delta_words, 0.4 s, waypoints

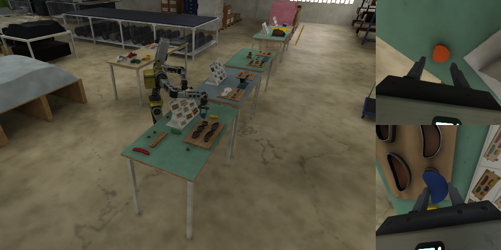R 167 1179 2018, 0 100 0, -98 0 22, 45. L -26 1239 2469, -1 100 1, 5 1 -100, 62. Base. Camera 1313, 1 54 84, 100 -1 0

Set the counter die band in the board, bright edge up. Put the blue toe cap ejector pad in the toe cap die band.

R left 27 down 44 near 94 cw 13 close 6 L right 6 down 17 near 11 tipaway 0 B500500500
